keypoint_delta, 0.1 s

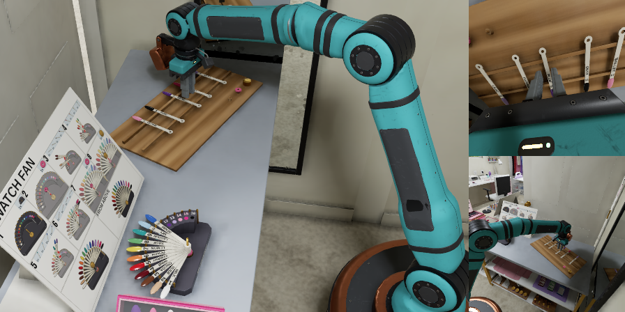R -106 912 1318, 0 100 0, -51 0 -86, 18. Camera 1729, 2 66 75, 100 -3 0

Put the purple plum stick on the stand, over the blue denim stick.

R507521496
